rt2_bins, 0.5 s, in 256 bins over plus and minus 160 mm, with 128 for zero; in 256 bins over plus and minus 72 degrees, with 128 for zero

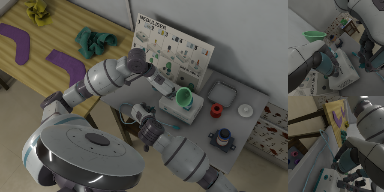R 465 258 883, 68 16 -72, -21 98 2, 1, tips 24 44 153, 24 73 155, 9 56 78. L 565 242 915, 22 -5 -98, -21 97 -9, 0, tips 21 -50 152, 26 -66 155, 9 -54 85. Base. Camera 102 -289 2220, 26 41 -88, 74 -66 -9

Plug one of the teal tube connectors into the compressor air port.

0 145 103 97 132 130 128 255 127 127 129 128 130 129 128 128 129 124 127 113 128 128 128 255 128 128 128 128 128 128 128 128 128 128 128 128
